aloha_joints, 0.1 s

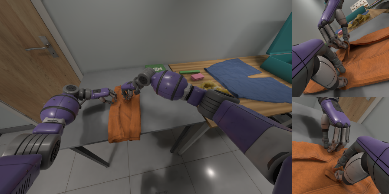R joints 87 24 -66 79 64 -51 -2, 597 13 835, 1 10 -99, 64 76 9, 0, tips 16 43 123, 21 56 125, 4 56 124, -13 52 122. L joints 75 17 -19 43 89 -78 -85, 615 109 804, 6 -43 -90, -23 87 -44, 10, tips 15 -34 125, 21 -59 125, 4 -60 125, -12 -60 122. Torso joints 404. Base. Head -11 47. Camera 173 -16 1283, 67 -14 -73, -20 -98 0
[1.307, 0.296, -0.337, 0.743, 1.545, -1.354, -1.483, 0.11, 0.015, -0.034, 0.125, 0.021, -0.059, 0.125, 0.004, -0.060, 0.125, -0.012, -0.060, 0.122, 1.510, 0.417, -1.160, 1.382, 1.123, -0.891, -0.035, 0.00, 0.016, 0.043, 0.123, 0.021, 0.056, 0.125, 0.004, 0.056, 0.124, -0.013, 0.052, 0.122, 0.404, 0.000, 0.000, 0.000, -0.199, 0.821]

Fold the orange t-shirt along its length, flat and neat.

[1.307, 0.296, -0.336, 0.741, 1.545, -1.354, -1.485, 0.12, 0.014, -0.033, 0.125, 0.021, -0.059, 0.125, 0.004, -0.060, 0.125, -0.012, -0.060, 0.121, 1.512, 0.400, -1.163, 1.376, 1.109, -0.893, -0.020, 0.00, 0.016, 0.049, 0.121, 0.021, 0.051, 0.123, 0.004, 0.054, 0.124, -0.013, 0.052, 0.122, 0.404, 0.000, 0.000, 0.000, -0.197, 0.821]
